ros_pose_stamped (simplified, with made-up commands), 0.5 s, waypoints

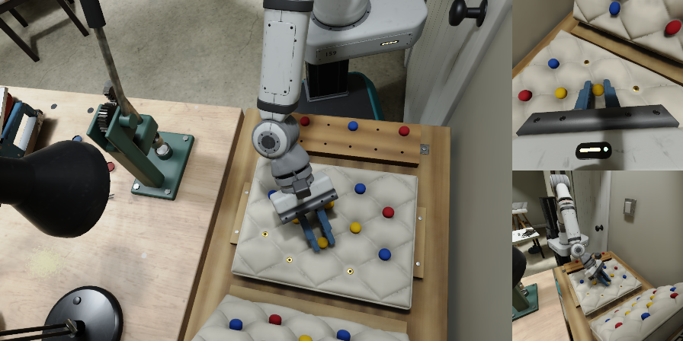R 702 -153 27, 71 24 -67, 32 -95 -1, 20. Camera 888 -179 738, -44 -11 -89, 9 98 -16
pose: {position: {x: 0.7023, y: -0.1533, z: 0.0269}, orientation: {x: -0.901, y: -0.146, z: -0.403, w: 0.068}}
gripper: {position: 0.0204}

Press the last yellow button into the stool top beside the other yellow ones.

pose: {position: {x: 0.7015, y: -0.1531, z: 0.0131}, orientation: {x: -0.901, y: -0.145, z: -0.403, w: 0.068}}
gripper: {position: 0.0004}
